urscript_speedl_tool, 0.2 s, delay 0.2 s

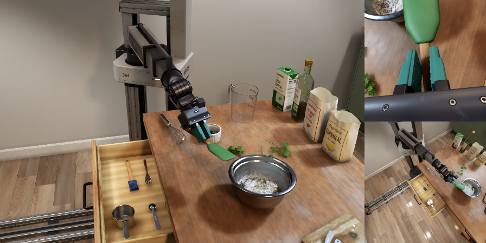R 74 692 1073, 44 69 -58, -80 -1 -60, 15. Base. Camera 1009, 0 51 86, 100 0 0

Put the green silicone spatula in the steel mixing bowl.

speedl(in_tool([0.128, -0.091, 0.152, 0.15, -0.19, -0.15]), a=5)
rq_move(254)
set_base([0.000, 0.000, 0.00])
